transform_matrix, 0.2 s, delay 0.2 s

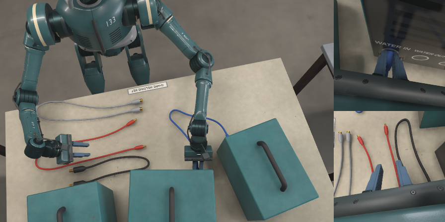R 540 -145 131, 0 70 -71, 100 -1 0, 30. L 717 289 81, 70 -14 -70, -20 -98 -1, 13. Base. Camera 892 144 1323, -35 6 -93, 20 98 -2
right matrix: 0.005 1.000 0.004 0.540 0.710 -0.007 0.704 -0.145 0.704 -0.001 -0.710 0.131; gripper: 0.030
left matrix: 0.688 -0.198 0.698 0.717 -0.145 -0.980 -0.136 0.289 0.711 -0.007 -0.703 0.081; gripper: 0.013
base: 0.000 0.000 0.000

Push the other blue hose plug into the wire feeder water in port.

right matrix: 0.006 1.000 0.004 0.541 0.710 -0.007 0.704 -0.145 0.704 -0.001 -0.710 0.131
left matrix: 0.684 -0.193 0.703 0.714 -0.142 -0.981 -0.131 0.290 0.715 -0.010 -0.699 0.081; gripper: 0.000
